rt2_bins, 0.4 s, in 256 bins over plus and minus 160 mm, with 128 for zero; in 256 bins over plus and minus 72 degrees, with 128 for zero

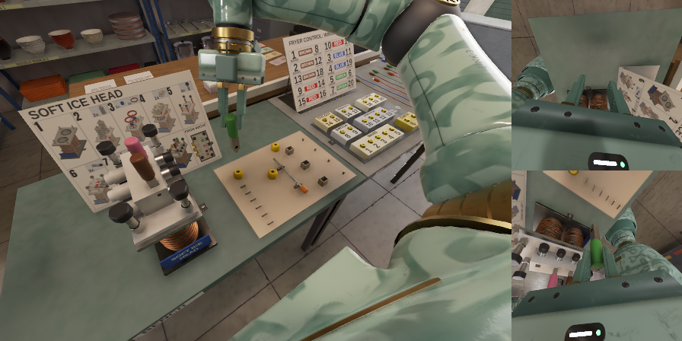R 452 -182 282, -28 26 -92, -70 -72 1, 21. L 538 275 271, -1 -1 -100, 96 -27 -1, 41. Base. Camera 149 -42 520, 54 -35 -76, -54 -84 0

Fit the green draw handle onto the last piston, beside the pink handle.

0 150 185 165 128 127 128 254 128 128 128 128 128 128 161 128 128 128
